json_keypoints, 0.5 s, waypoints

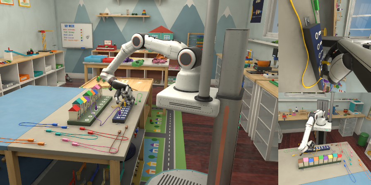R 500 -25 801, -37 68 -63, -90 -44 5, 1, tips 22 53 154, 25 88 157, 9 64 89, -15 61 80, -31 59 72. Base. Camera -274 1303 1338, 43 -86 -28, -89 -45 2
{"arm": {"points": [544.1, -106.0, 876.6, 509.3, -19.8, 800.0, 490.1, -29.2, 801.1], "thumb": [22.0, 53.3, 153.5], "index": [25.1, 87.7, 156.8], "middle": [9.1, 64.4, 89.2], "ring": [-14.6, 60.8, 79.7], "little": [-31.3, 59.4, 72.5]}, "base": [0.0, 0.0, 0.000]}

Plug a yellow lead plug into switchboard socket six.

{"arm": {"points": [542.5, -104.8, 882.8, 510.2, -17.3, 806.0, 485.5, -29.5, 807.4], "thumb": [24.2, 46.1, 154.7], "index": [25.0, 87.3, 156.9], "middle": [9.1, 63.2, 100.0], "ring": [-14.5, 58.1, 88.2], "little": [-30.6, 56.5, 79.8]}, "base": [-0.2, -0.1, 0.000]}
